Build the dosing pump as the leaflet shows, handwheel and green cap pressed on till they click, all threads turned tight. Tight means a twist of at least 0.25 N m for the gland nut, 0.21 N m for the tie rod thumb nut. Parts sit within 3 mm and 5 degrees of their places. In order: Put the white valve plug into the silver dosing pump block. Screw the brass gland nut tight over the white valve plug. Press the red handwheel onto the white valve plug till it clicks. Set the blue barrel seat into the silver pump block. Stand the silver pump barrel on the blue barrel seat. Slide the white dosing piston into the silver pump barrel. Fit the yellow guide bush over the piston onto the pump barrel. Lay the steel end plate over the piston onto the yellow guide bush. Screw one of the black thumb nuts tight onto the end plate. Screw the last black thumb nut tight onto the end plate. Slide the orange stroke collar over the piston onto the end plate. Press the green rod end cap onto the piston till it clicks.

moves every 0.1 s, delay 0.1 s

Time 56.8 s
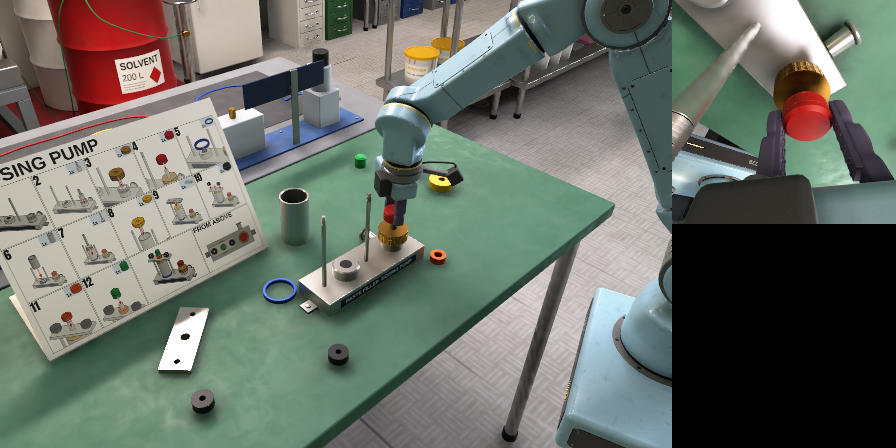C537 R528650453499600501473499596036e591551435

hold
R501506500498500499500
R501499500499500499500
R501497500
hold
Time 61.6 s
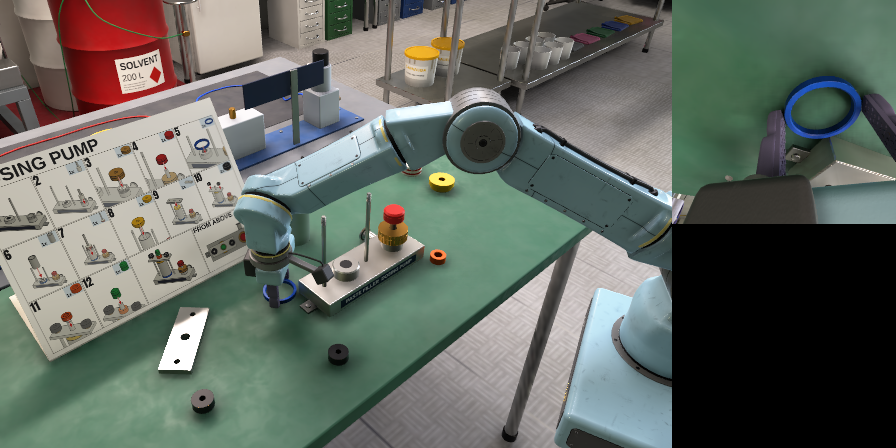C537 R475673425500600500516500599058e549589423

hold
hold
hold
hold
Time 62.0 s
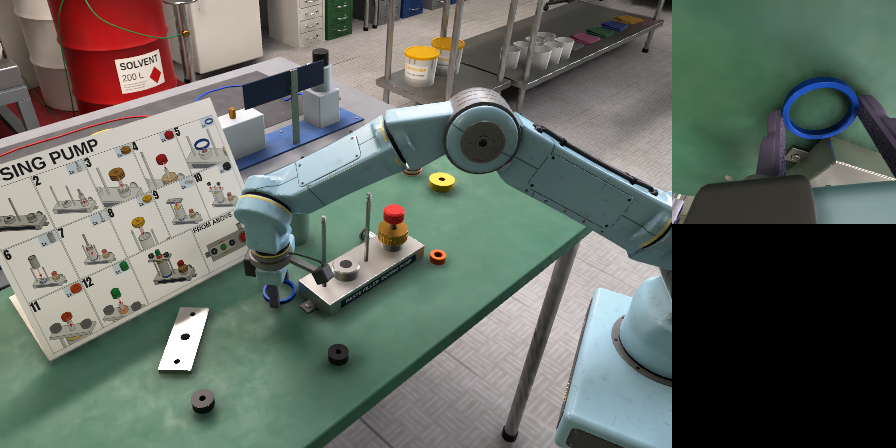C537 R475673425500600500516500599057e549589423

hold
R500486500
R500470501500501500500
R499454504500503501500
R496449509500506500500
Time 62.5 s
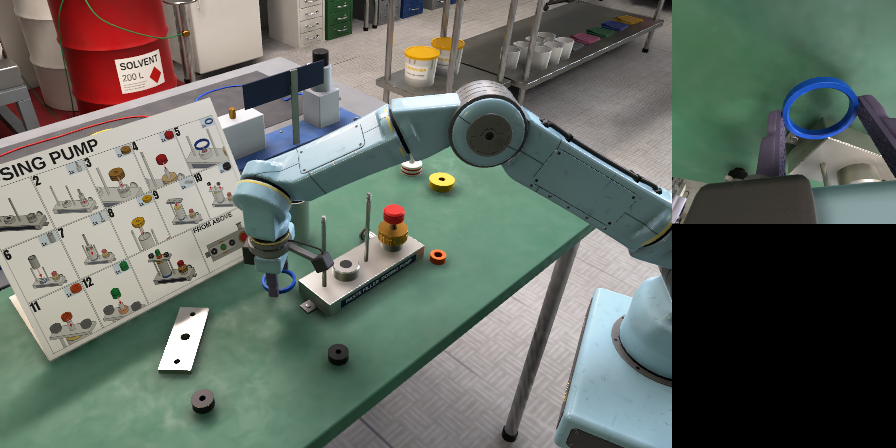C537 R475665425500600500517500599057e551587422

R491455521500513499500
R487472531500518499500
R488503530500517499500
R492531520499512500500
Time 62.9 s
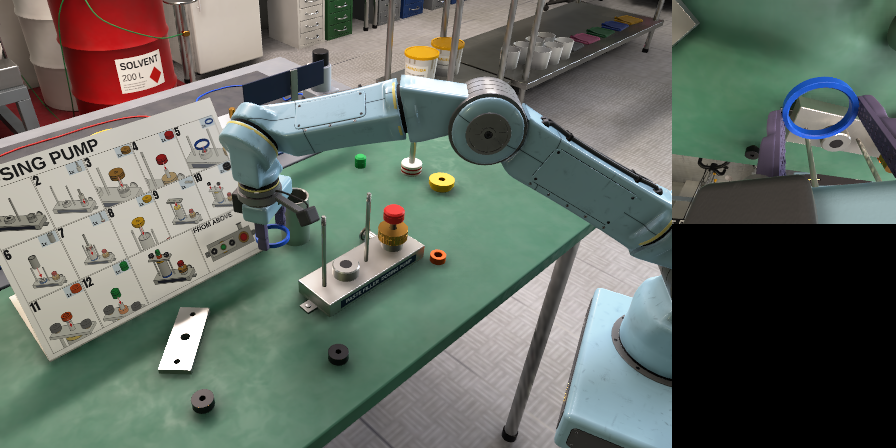C537 R470648435500600500537500593057e551586423

R496543509500506500500
R499542504500503500500
R500536500500501500500
R500529501
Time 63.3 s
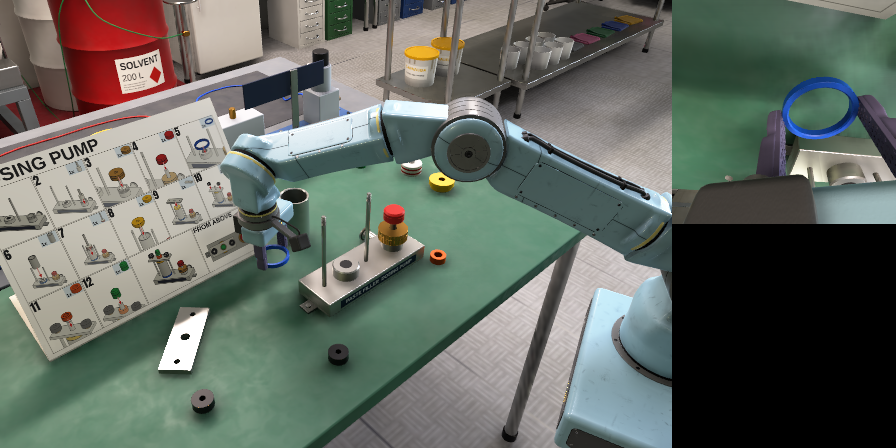C537 R469666439501600499545500589057e547595427

R500517500
R500505500
hold
hold
R500503500e500502504
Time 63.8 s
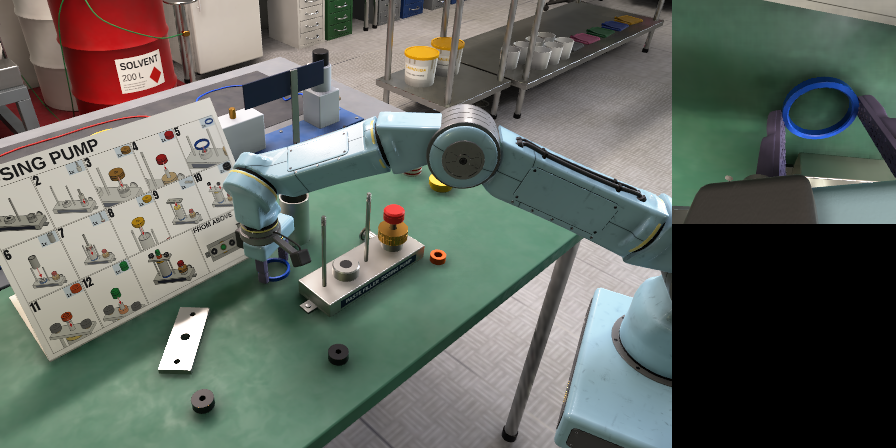C537 R469672439501600500545500590057e546598427

R500506500
hold
hold
R499501500500500500510
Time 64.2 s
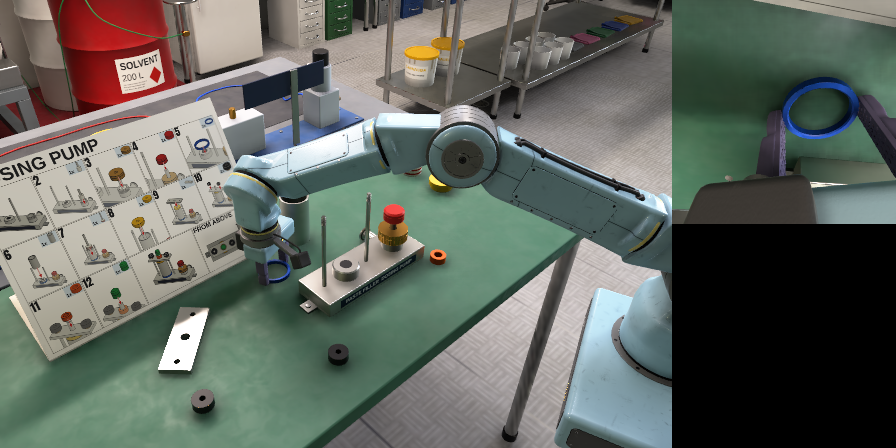C537 R469673439501600500545500589057e546599428

R499500499500500500514
R499500498
R499499497
hold
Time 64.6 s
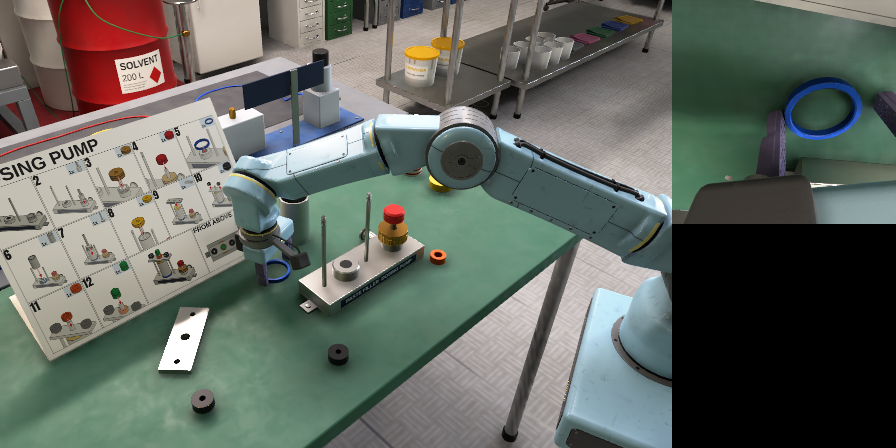C537 R469673439501600500545500590072e546599428

hold
hold
R500484500
R500466500
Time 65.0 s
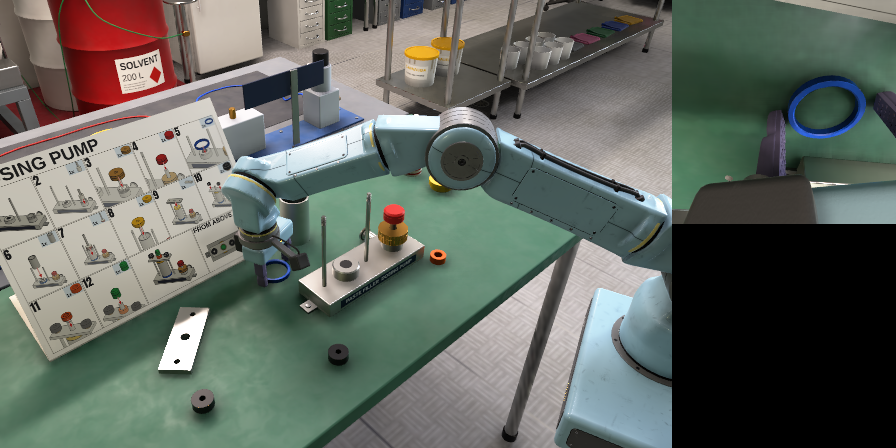C537 R469673438501600500545500590072e546599428

R500449499500498500500
R501444499500493500500
R505446498500482500500
R508457498500472500500
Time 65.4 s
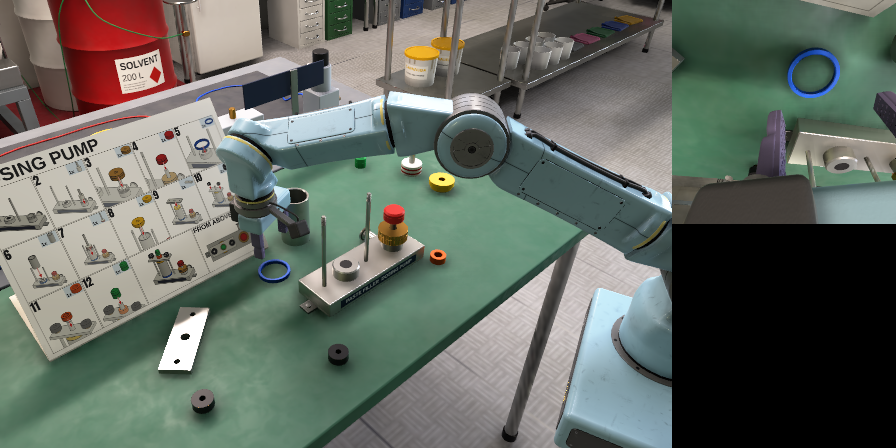C537 R469654438500600500540500592072e549592426

R510476498500465500500
R511496499500462500500
R510518501499465500500
R508535501499472500500
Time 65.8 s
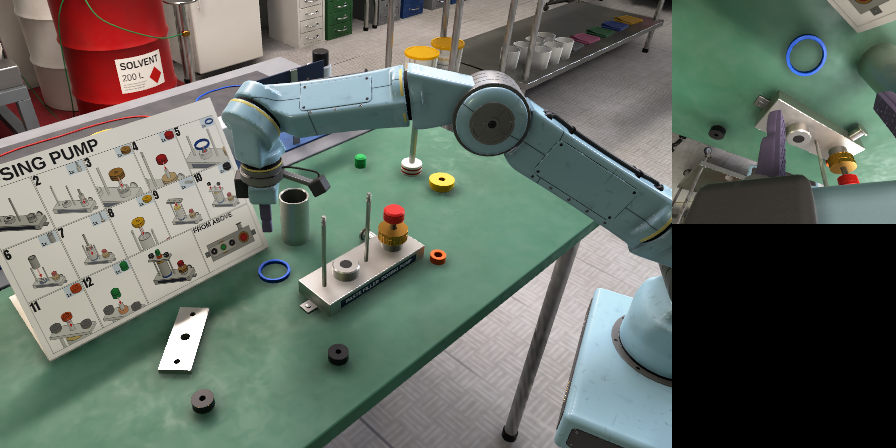C537 R473642437500600501492499600072e553584427

R505545501500483500500
R502543500500493501500
R501539500
R501531501500500500500
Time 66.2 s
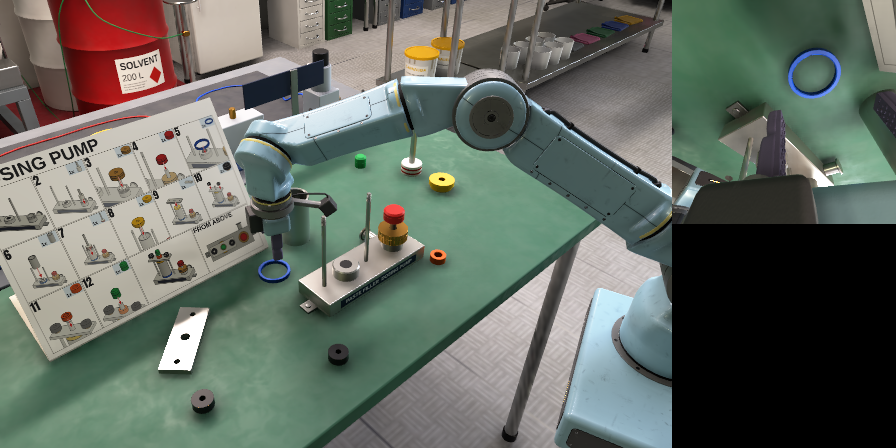C537 R475660438500600500464500593072e553586431

R500519500
hold
hold
hold
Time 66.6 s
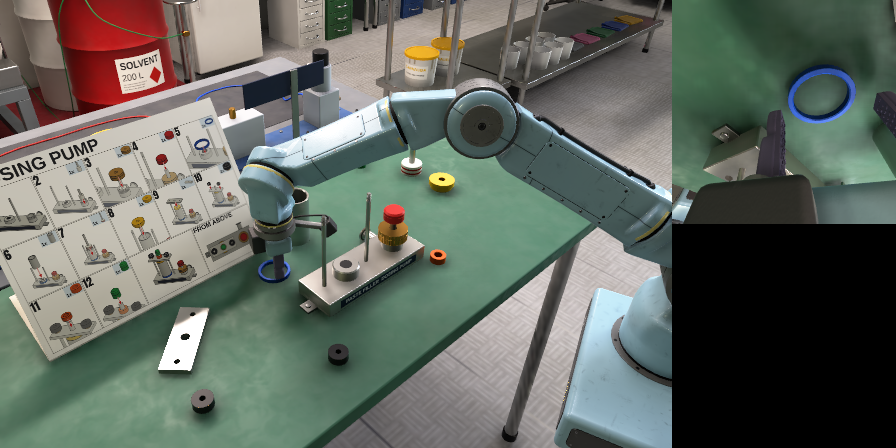C537 R475668438500600500464500593072e552589432

hold
R500505500
R501510500500500501500
R501512501
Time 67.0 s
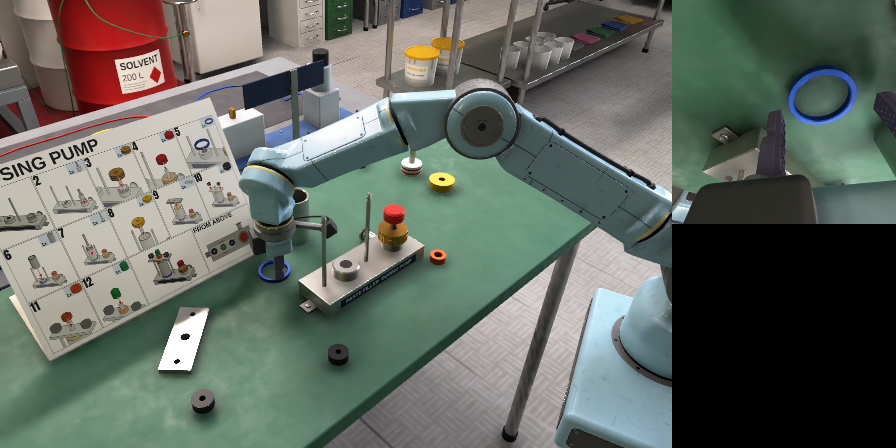C537 R475670438500600500464500593072e551589432

R500510501500500500493
R499507501
R499503502
hold
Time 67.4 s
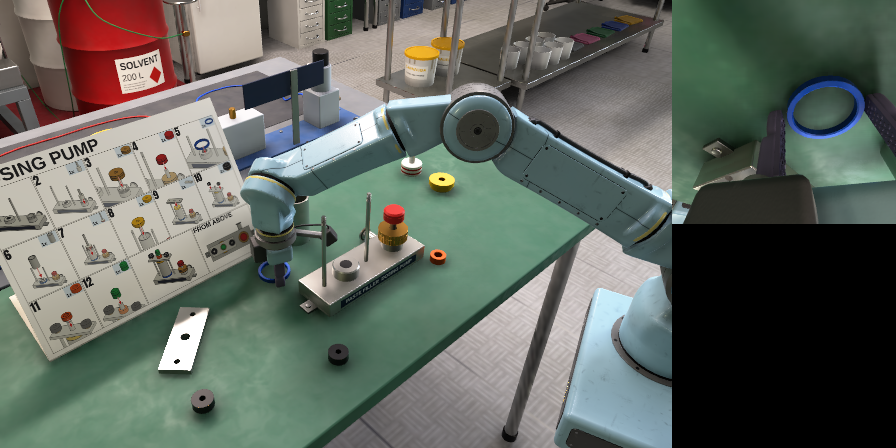C537 R475673438500600500464500593065e551591432

hold
R500500500500500500484
hold
hold
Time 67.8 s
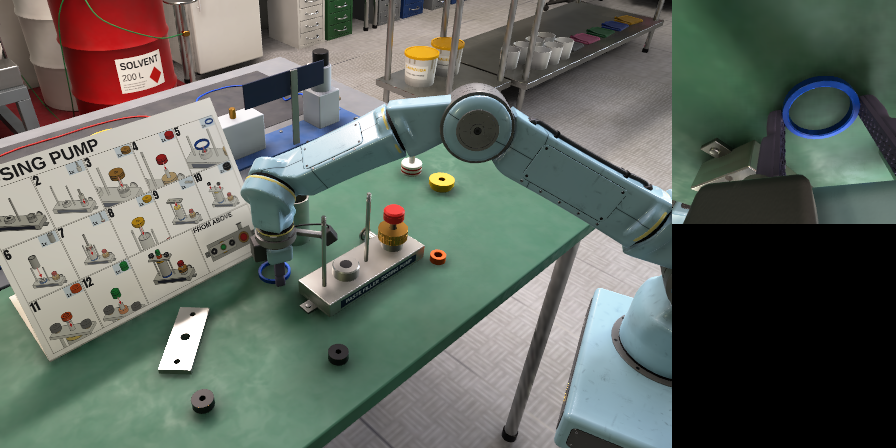C537 R475673439500600500464500593058e551591433

hold
hold
hold
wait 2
R499483500
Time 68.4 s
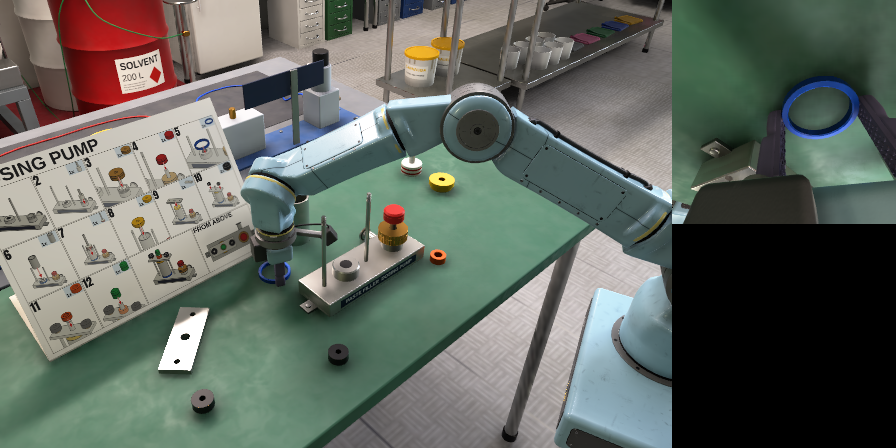C537 R475673439500600500464500593057e551591433

R500464500
R502448500500499501500
R506442499500498500500
R514440497500495500500
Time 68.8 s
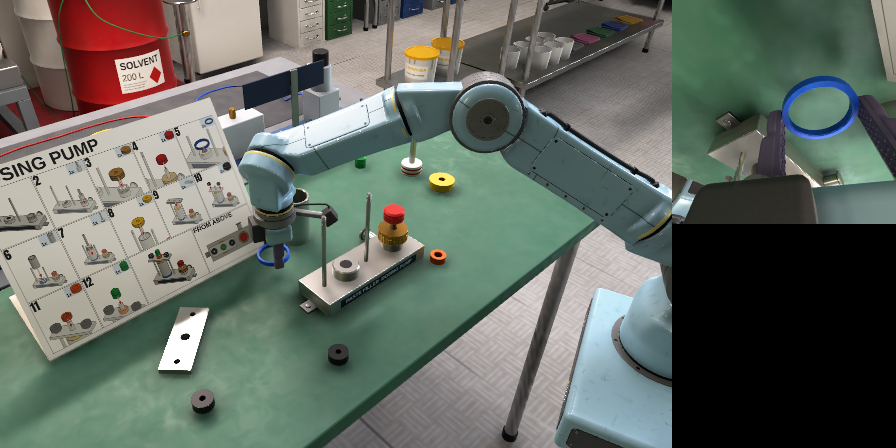C537 R475660439499600500463500593057e554585431

R523442495500492500500
R534448494500489499500
R543456492500486499500e542457500
R549465491500484499500
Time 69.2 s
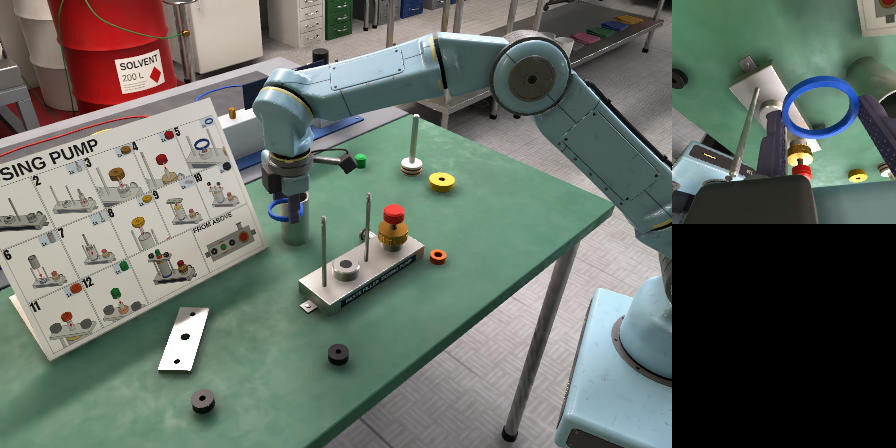C537 R485635437499600500453499588057e566569429

R551477491500483500500
R542503492500486500500
R531526495500490499500
R516540498500494499500
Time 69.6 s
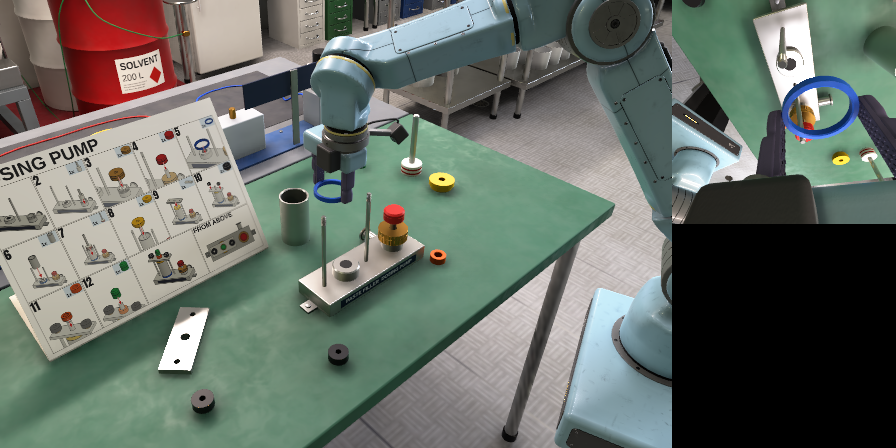C537 R506626433499600500434499575057e585553429

R506543499
R501543499
R500544500
R500541500
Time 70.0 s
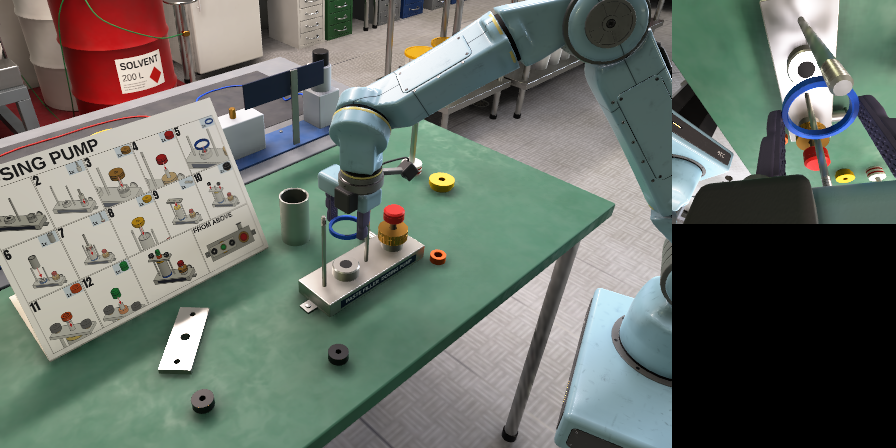C537 R510644432500600500430500571057e582555431

R500535500
R500520500
hold
R500500500
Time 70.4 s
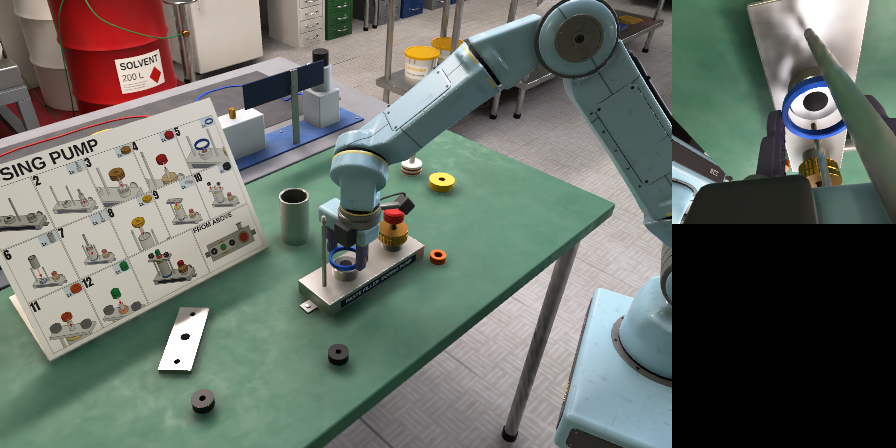C537 R510659432500600500430500571057e577560433

hold
hold
hold
R500504500
R500510500
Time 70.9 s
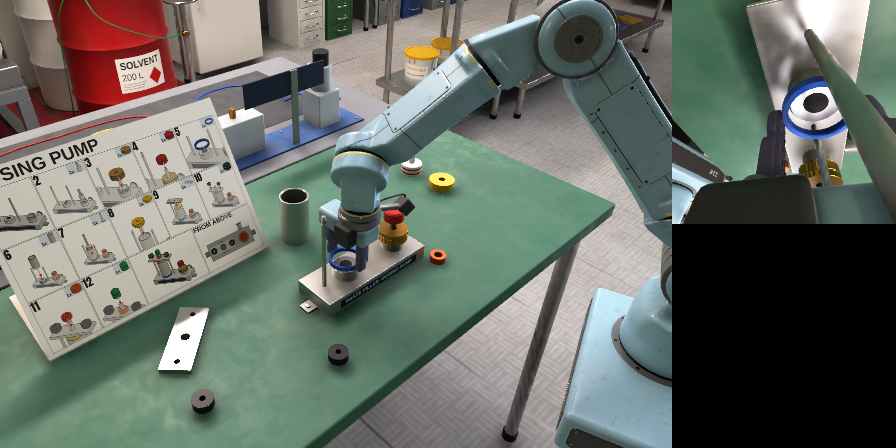C537 R510659432499600501430499572057e577560433

R500512500
R500512500
R501512500
R500511500
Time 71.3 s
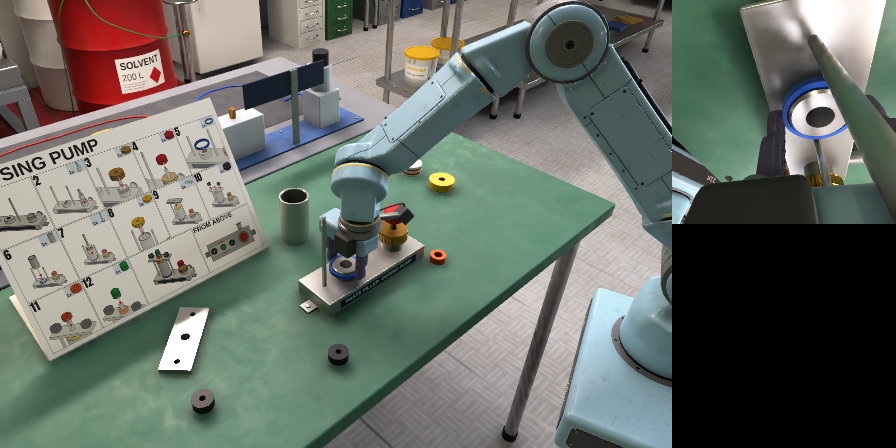C537 R510664432500600500430499572057e574562434

R500507500
hold
hold
R501501499499500500510
R502500498
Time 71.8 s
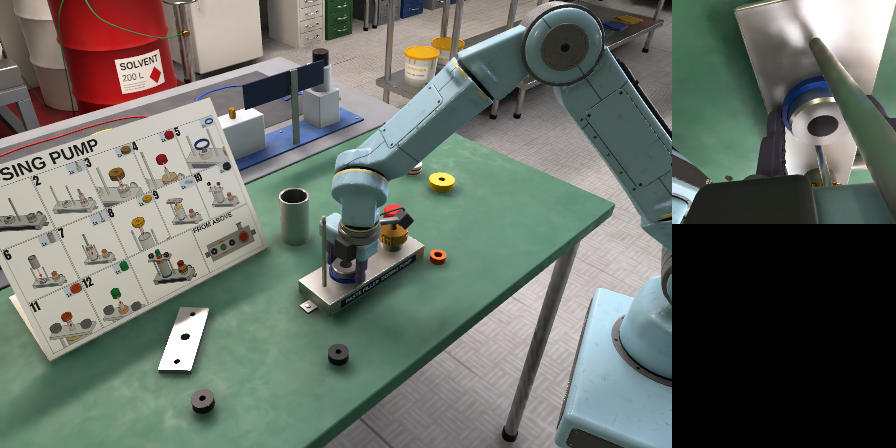C537 R510666433499600501430499572057e573563434

hold
hold
hold
hold
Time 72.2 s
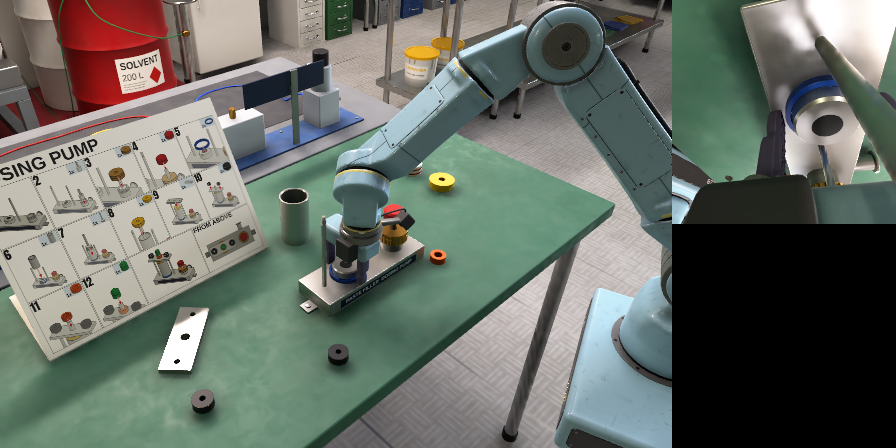C537 R511666432499600500430500572068e574563434

hold
R500484500
R500466500
R499451501
R495445505
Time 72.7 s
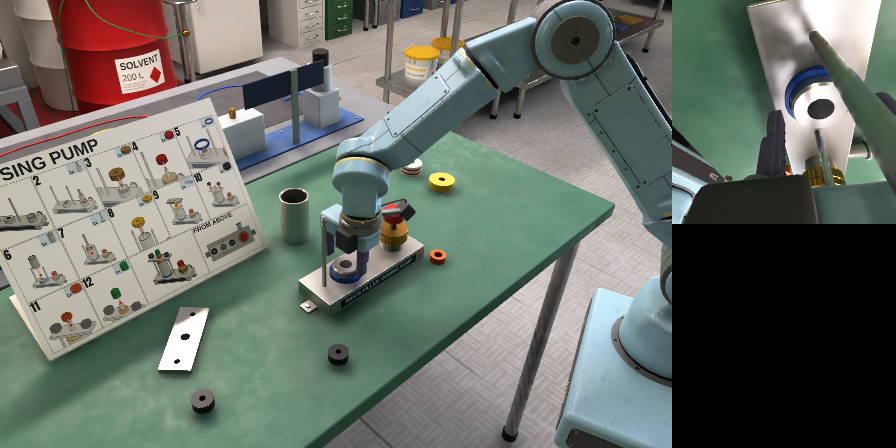C537 R511659432499600500430500572068e577560433

R487449517500501499500
R478462530500503499500
R469483542500505499500
R466501547500505500503
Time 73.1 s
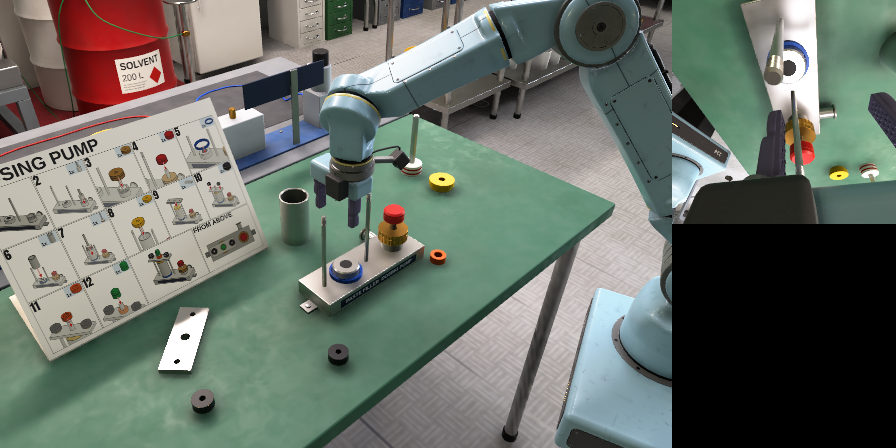C537 R505638439500600500432500573068e581557433

R466513548500505500500
R468517544500504500500
R475518534500503500500
R482518524500503500500
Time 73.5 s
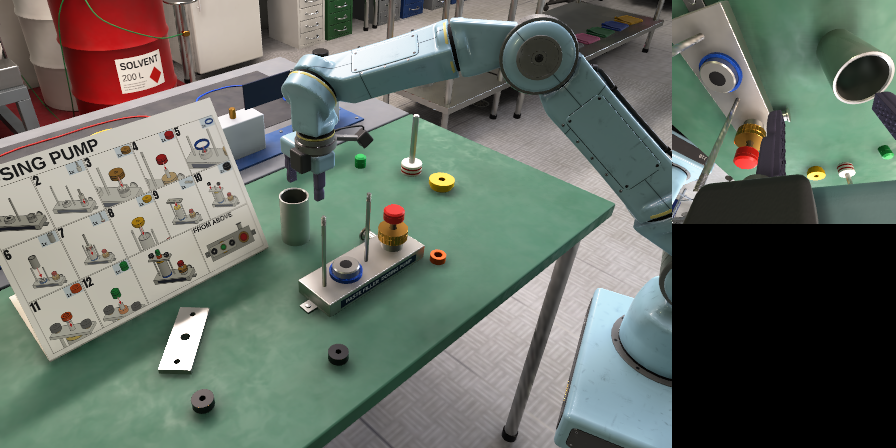C537 R491640459500600500437500578071e568571442

R491511513
hold
R500500500
hold
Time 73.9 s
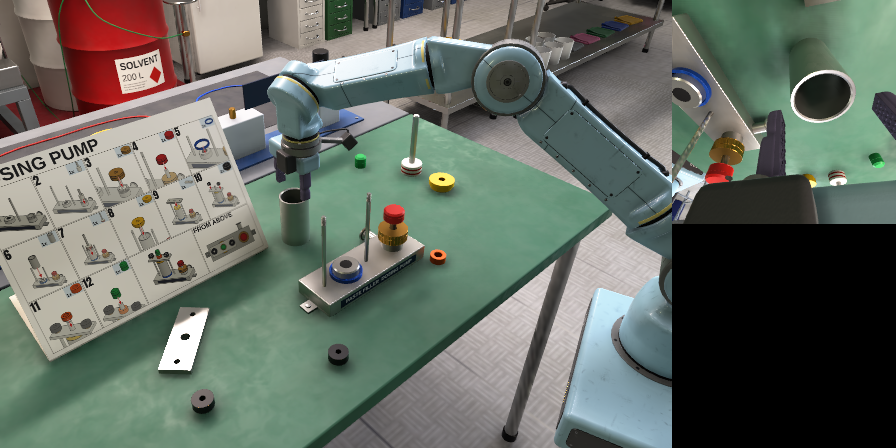C537 R486645465500600500439500579071e563579445

hold
hold
R500508501
R500517502501500501500
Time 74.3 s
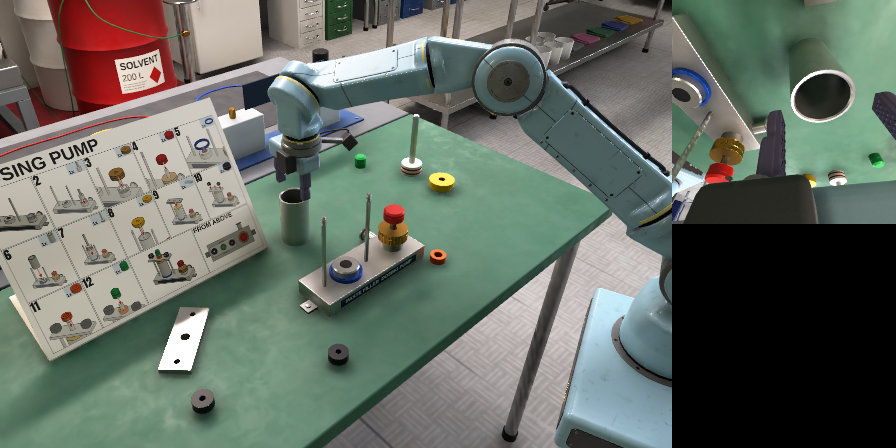C537 R486645465500600500439500579071e563579445

R500521502
R500519501500500501492
R499513501
R498505502
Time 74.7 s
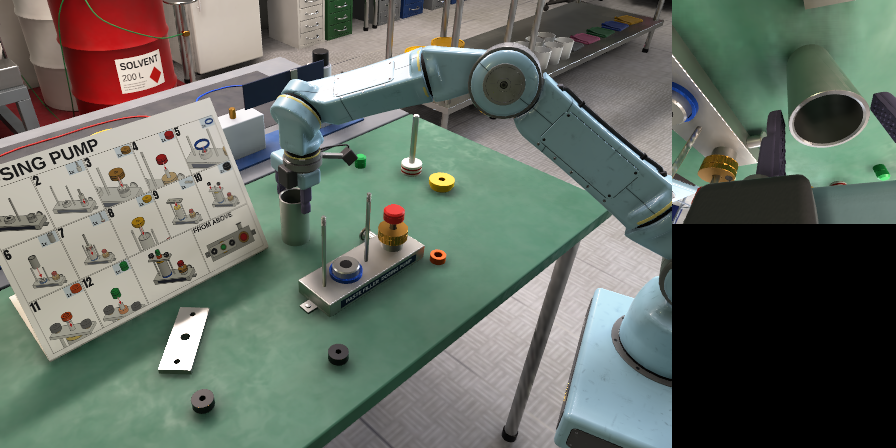C537 R486654466499600501439499579065e563581446

hold
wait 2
R500500500500500500484
hold
hold
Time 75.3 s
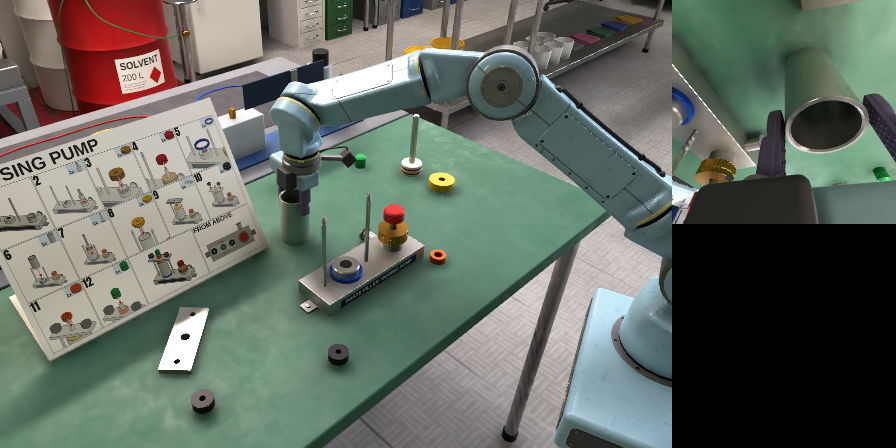C537 R485654467499600501439499579062e562582446

hold
hold
hold
hold
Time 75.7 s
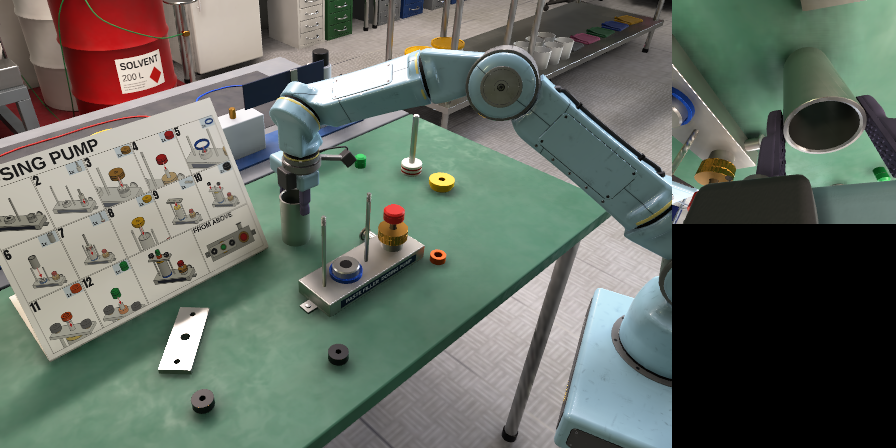C537 R485654467499600500439499579057e562582446

hold
R503487496
R507475490
R516467476500501500500
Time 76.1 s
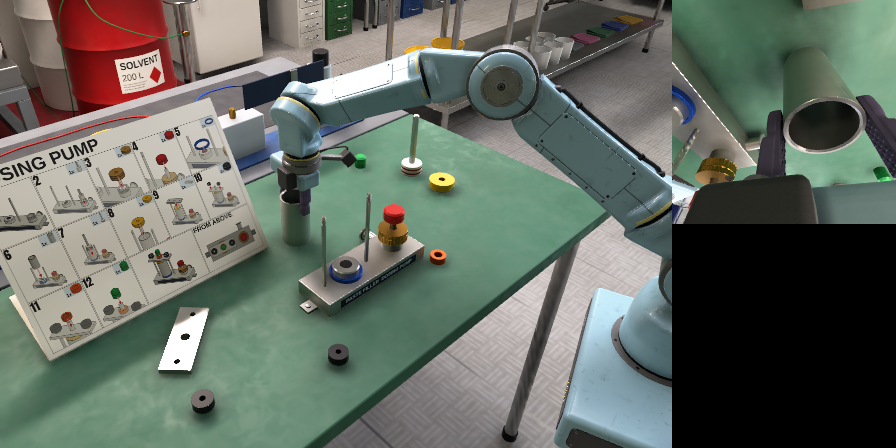C537 R486653466499600500439500579056e563581446

R524468463500503500500
R529471455501503500500
R530476453500503500500
R530483454500503500500
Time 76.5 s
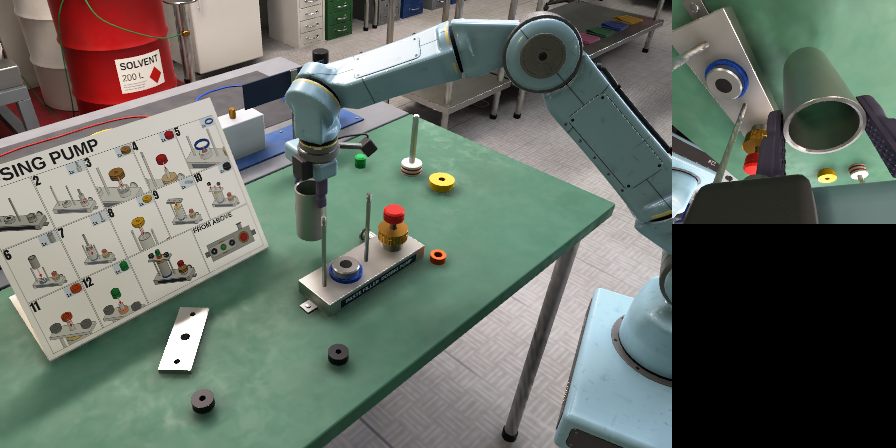C537 R495640452499600500442500581056e572566438

R528490458500503500500
R522501467
R514511479500501500500
R507510490
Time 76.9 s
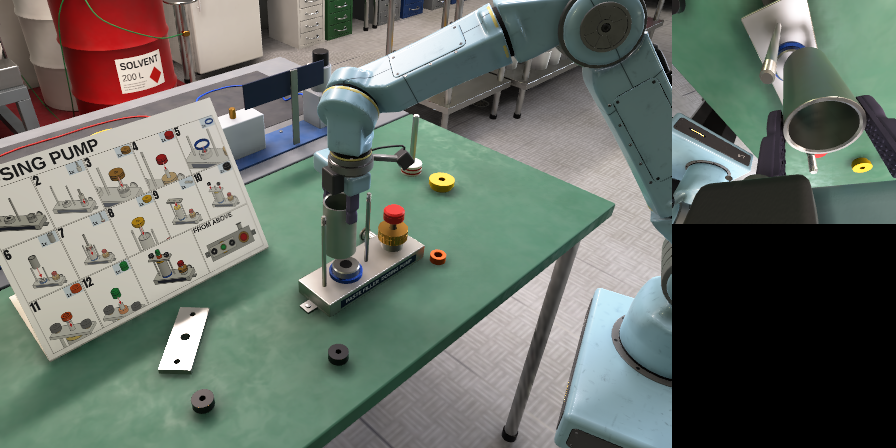C537 R507637434499600499445500583056e583555429

hold
hold
hold
R499503500501500501500
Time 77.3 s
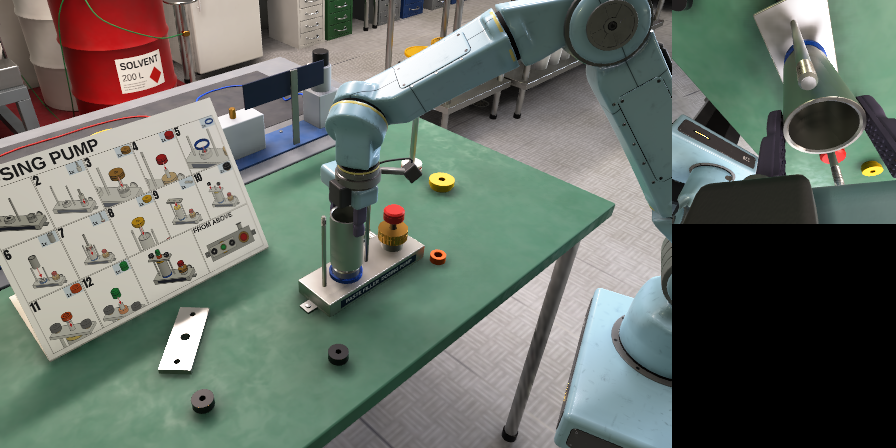C537 R509640431500600499445501584056e583554428

R499507500502500501500
R500508500
R500508501
R500508501
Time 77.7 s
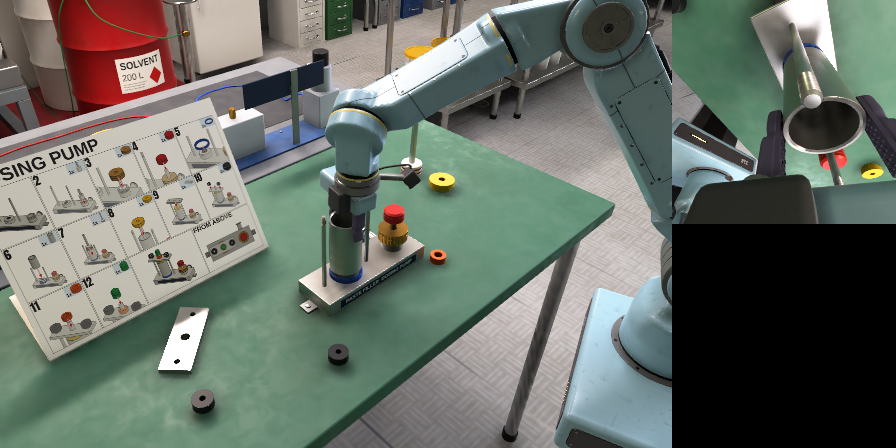C537 R508642431499600500445499584056e582555428

R500508500
hold
R500503500
hold
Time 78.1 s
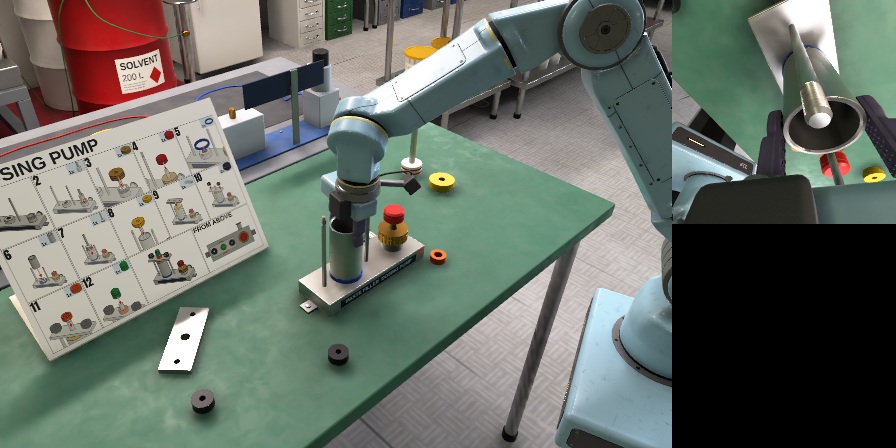C537 R509645431499600501445499584056e581555429

hold
R500502500500500499510
R500500500
R501500499
R502500498500500500500
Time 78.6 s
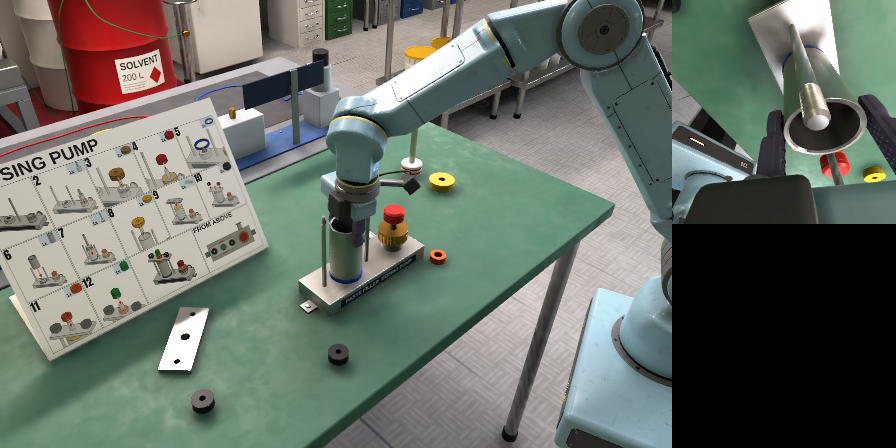C537 R508645431499600500446499584063e581555429

hold
hold
hold
R500483500
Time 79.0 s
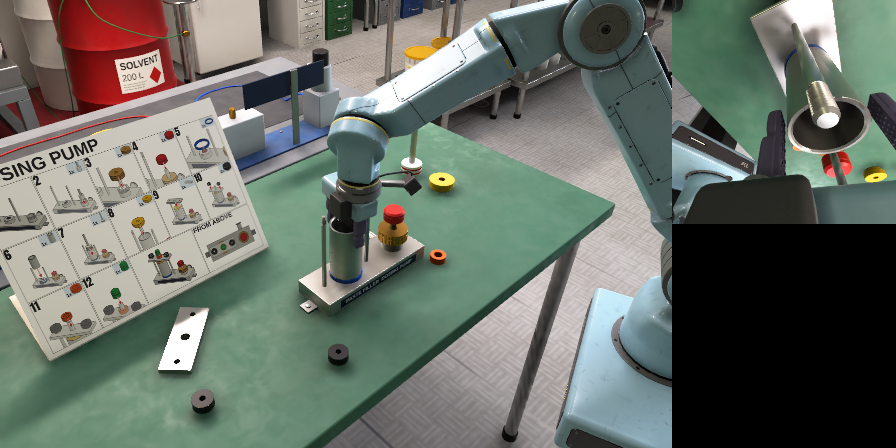C537 R509645431499600500446499584067e581555428

R501466502500500500497
R505453511500501500500
R508452523500502500493
R514462539500504500500
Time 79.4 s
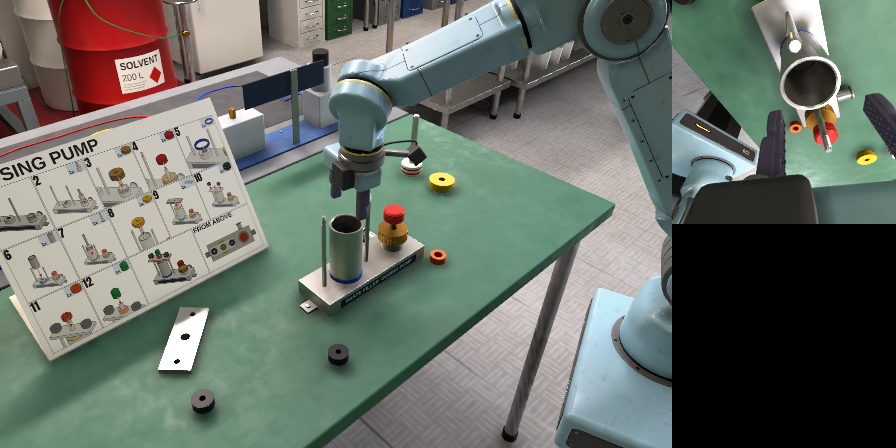C537 R510629434499600501446499584062e586552427

R519478552499505500495
R521494559499505499500
R522503560500505499496
R522507559500505500500e509503524
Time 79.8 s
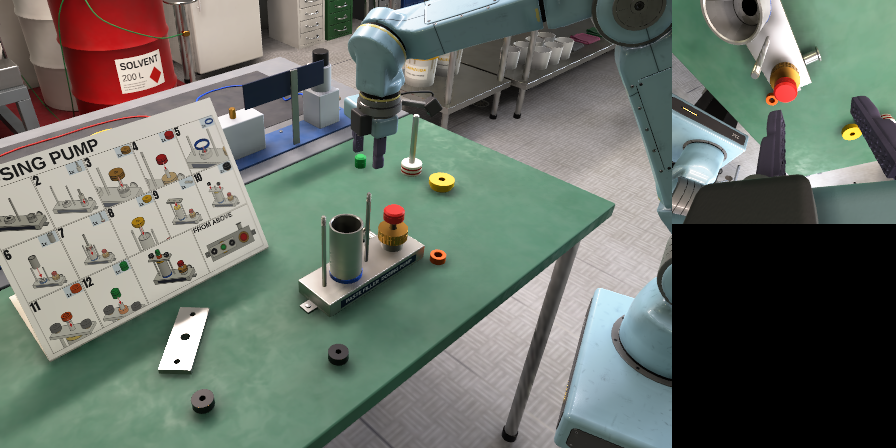C537 R518621457500600500453500588052e594549433

R522507560500506500495e508505526
R523507561500506500500
R522508559500505500495
R522508559500505500500
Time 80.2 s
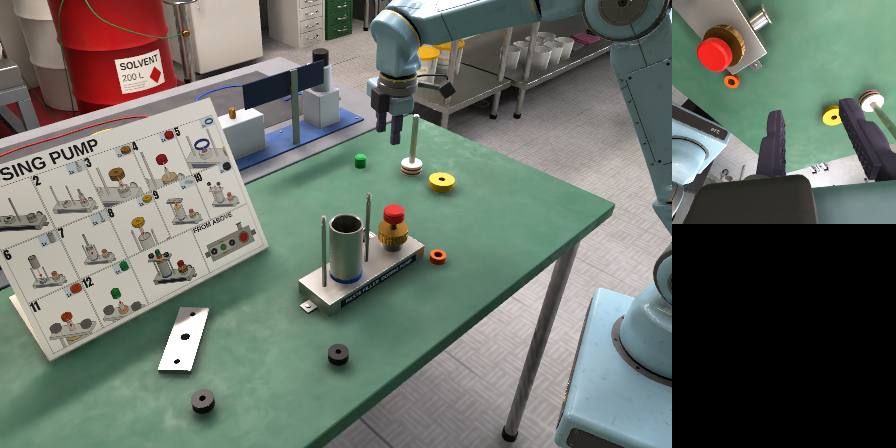C537 R528625484500600500460500592042e597551443

R522508560500506500496
R522507560500506500500
R521507558501505500495
R520508555501505500500
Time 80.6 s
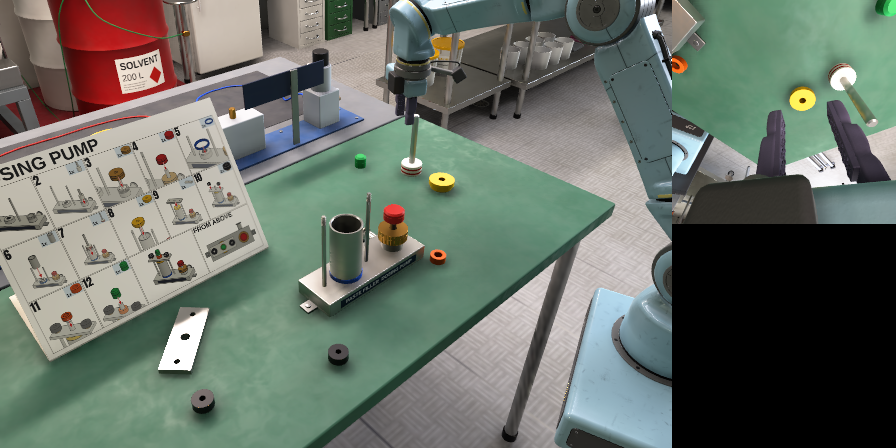C537 R538628510500600500468500595033e598557456

R519509552500505500500
R516511543500504500500
R511512531500503500500
R506508515
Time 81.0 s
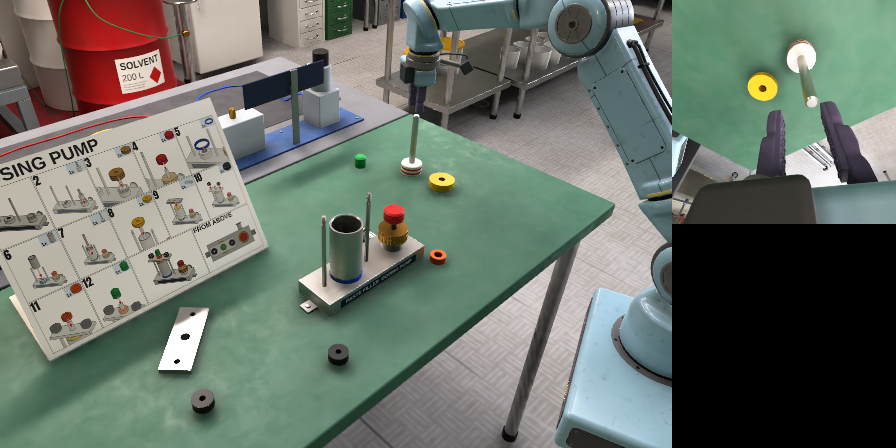C537 R545632531500600500474500597030e598567468

R502503505500500500497
hold
hold
hold
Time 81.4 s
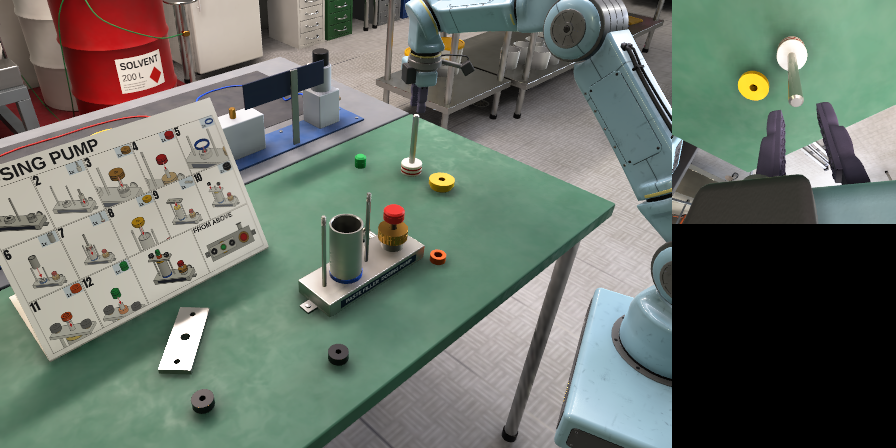C537 R546634534500600500475500597027e597569471

hold
hold
hold
R499500499
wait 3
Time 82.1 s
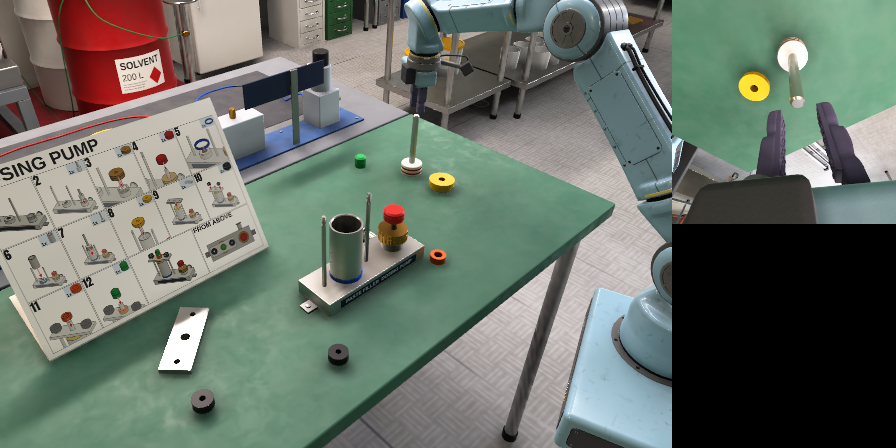C537 R546634533500600500475500597027e597569471

R500509500501500500500
R500518501
R500523501
R500523501501501500497
